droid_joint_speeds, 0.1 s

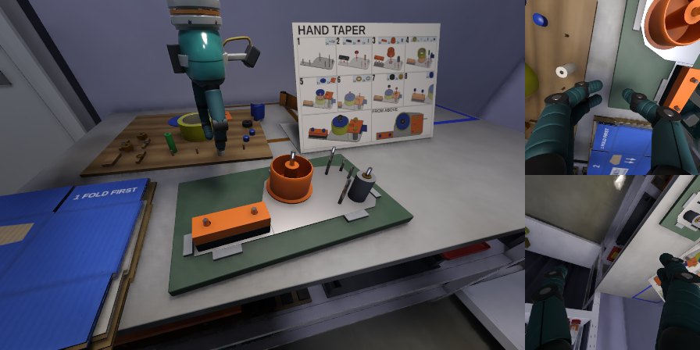R joints 96 86 -66 141 93 -91 8, 343 -250 275, 32 -12 -94, 35 94 0, 126, tips 0 -75 146, 12 74 147, -12 74 147. L joints 66 69 -62 115 -96 86 -69, 398 246 107, -1 0 -100, -63 -78 1, 28, tips 0 23 145, 12 -22 147, -12 -23 147. Torso joints 488. Base. Head 28 40. Camera 183 40 255, 68 36 -64, 47 -88 0

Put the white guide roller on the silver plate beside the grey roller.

[0.00, 0.01, 0.00, 0.01, 0.00, 0.00, 0.00, 0.00, 0.000, 0.000, 0.000, 0.000, 0.000, 0.000, 0.000, 0.000, 0.000, -0.04, 0.03, 0.04, -0.66, 0.04, -0.12, -0.52, 0.78, 0.000, 0.000, 0.000, 0.000, 0.000, 0.000, 0.000, 0.000, 0.000, 0.000, 0.000, 0.000, 0.00, 0.00, 0.00]
